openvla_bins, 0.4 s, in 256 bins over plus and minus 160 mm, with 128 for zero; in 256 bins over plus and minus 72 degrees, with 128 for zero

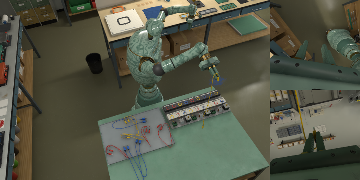R 493 -78 1331, 38 87 -33, 93 -34 17, 9. L 561 -636 2254, 9 64 77, -43 72 -55, 41. Base. Camera 1640, -9 -64 -77

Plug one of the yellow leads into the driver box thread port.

128 128 128 128 128 128 1 128 128 128 128 128 128 94 145 135 128
